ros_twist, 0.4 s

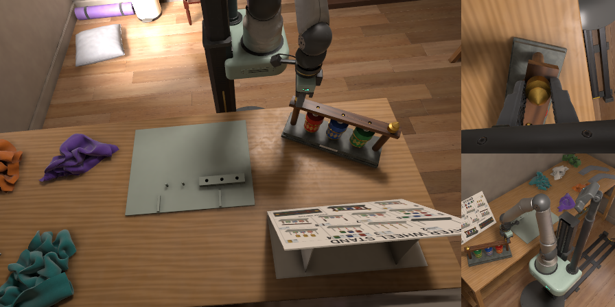R 117 -329 165, 0 0 -100, 18 98 0, 27. Base. Camera -89 -856 833, -3 47 -88, 100 -6 -6

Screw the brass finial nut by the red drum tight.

twist: {linear: {x: 0.000, y: 0.001, z: -0.001}, angular: {x: -0.01, y: -0.01, z: -1.94}}
gripper: {position: 0.014}
cmd_vel: {linear: {x: 0.000, y: 0.000}, angular: {z: 0.000}}
